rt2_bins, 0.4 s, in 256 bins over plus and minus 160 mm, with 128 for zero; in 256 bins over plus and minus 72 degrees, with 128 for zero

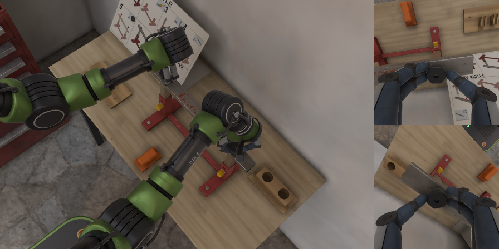R 685 -158 280, -2 1 -100, -69 72 2, 34, tips 0 -26 145, 12 25 146, -12 25 146. L 684 163 279, 0 -1 -100, 24 97 -1, 31, tips 0 25 145, 12 -24 146, -12 -23 146. Base. Camera 299 -334 1270, 30 29 -91, 76 -65 4

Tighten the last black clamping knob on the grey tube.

0 129 128 129 128 128 182 184 128 128 128 128 128 128 128 128 128 128 127 128 129 128 181 186 128 129 128 128 128 128 128 127 128 128 128 128
